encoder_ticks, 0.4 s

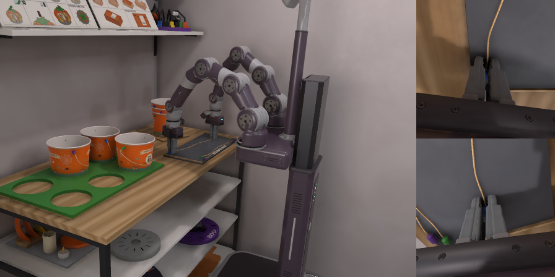R joints 11 32 15 112 -1 22 92, 408 -258 21, -1 0 -100, 97 -22 0, 10. L joints -14 36 24 84 -1 36 93, 485 87 21, 0 1 -100, -98 21 0, 10. Torso joints 681. Base. Camera -365 1659 628, 37 -88 -29, -91 -40 6
2175,2409,2214,3323,2042,2295,3097,10,1891,2453,2325,3000,2039,2463,3101,10,681,0,0,2048

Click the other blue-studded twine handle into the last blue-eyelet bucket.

2170,2381,2204,3334,2044,2320,3098,0,1887,2430,2316,3009,2040,2486,3101,0,681,0,0,2048
